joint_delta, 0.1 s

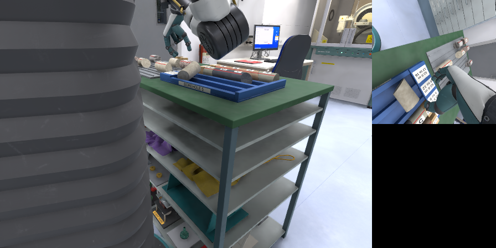R joints -3 33 131 27 -97 -29, 366 -346 1001, 0 -47 -88, 73 60 -32, 57, tips 15 11 124, 24 83 125, 6 83 125, -10 40 66, -21 39 60. Torso joints 453. Base. Camera -456 -149 1060, 88 -23 -41, -25 -97 1

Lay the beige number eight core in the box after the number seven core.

R503366514293422508501t500500500r500500499l500500499 B500500500
